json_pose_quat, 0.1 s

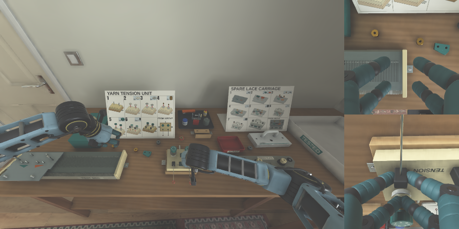R 420 -79 70, 43 0 -90, 1 100 0, 9, tips 19 -13 129, 19 12 130, -19 4 130, -19 -5 130. L 446 268 185, 35 0 -94, -1 -100 -1, 27, tips 18 22 131, 19 -22 131, -19 -22 131, -19 22 131. Base. Head 0 40. Camera 136 1 598, 77 0 -64, 0 -100 0
{"right": {"position": [0.420, -0.079, 0.070], "rotation": [0.221, 0.005, 0.975, 0.000], "gripper": 0.009, "thumb": [0.019, -0.013, 0.129], "index": [0.019, 0.012, 0.130], "middle": [-0.019, 0.004, 0.130], "ring": [-0.019, -0.005, 0.130]}, "left": {"position": [0.446, 0.268, 0.185], "rotation": [0.003, -0.984, 0.006, -0.176], "gripper": 0.027, "thumb": [0.018, 0.022, 0.131], "index": [0.019, -0.022, 0.131], "middle": [-0.019, -0.022, 0.131], "ring": [-0.019, 0.022, 0.131]}, "base": [0.000, 0.000, 0.000], "head": [0.000, 0.699]}

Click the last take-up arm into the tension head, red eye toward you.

{"right": {"rotation": [0.220, 0.005, 0.976, -0.001], "gripper": 0.000, "thumb": [0.019, 0.014, 0.114], "index": [0.019, -0.029, 0.099], "middle": [-0.019, -0.033, 0.097], "ring": [-0.019, 0.031, 0.098]}, "left": {"position": [0.447, 0.268, 0.184]}}
